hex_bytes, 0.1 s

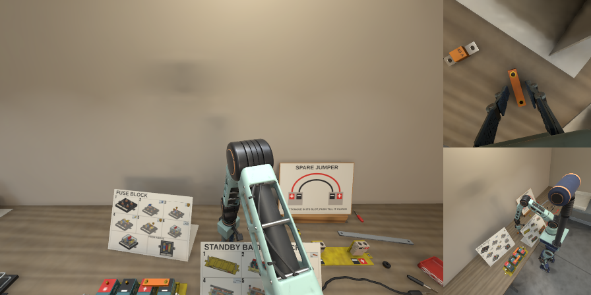R 32 775 456, 0 100 0, -69 0 -72, 44. Base. Camera 798, 0 44 90, 100 0 0

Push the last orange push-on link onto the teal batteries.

8017FF806800800800EEF800800800
